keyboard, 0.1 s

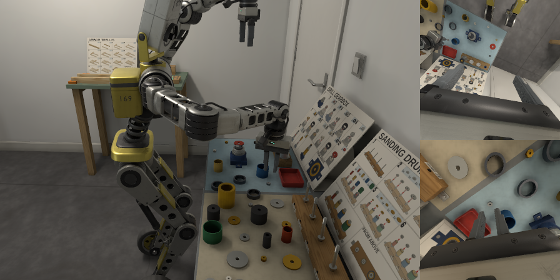R 214 544 922, -1 100 0, -92 0 38, 22. L 140 161 1230, 0 100 0, -15 0 99, 110. Base. Camera 613, 0 43 90, 100 0 0

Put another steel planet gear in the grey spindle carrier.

R> f2
